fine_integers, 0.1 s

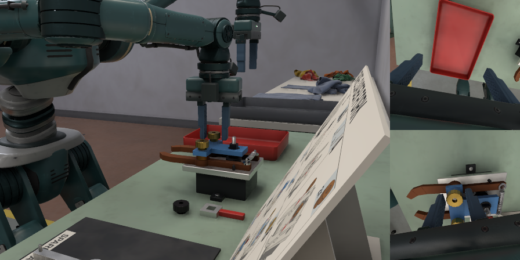R 465 19 105, -1 0 -100, 99 12 -1, 37. L 458 299 231, 0 0 -100, 0 -100 0, 110. Base. Camera 727 -672 294, -40 89 -24, 91 40 -2
46483,1890,10493,-20793,-23441,21,3667,45822,29933,23129,-31411,-24,-14,11000,0,0,0

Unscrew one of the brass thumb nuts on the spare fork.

46467,1875,10489,-20794,-23441,21,1967,45822,29941,23130,-31410,-24,-13,11000,-6,-15,0
